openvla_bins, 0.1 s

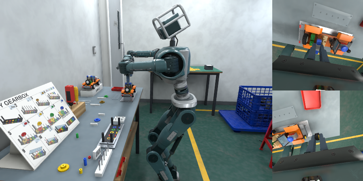R -51 -157 1762, 1 96 28, 12 -28 95, 14. L -70 -69 1533, 1 96 28, 11 -27 96, 13. Base. Camera 1298, -1 -96 -27

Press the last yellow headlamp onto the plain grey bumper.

128 128 128 128 128 128 1 128 128 128 128 128 128 1 128 128 128
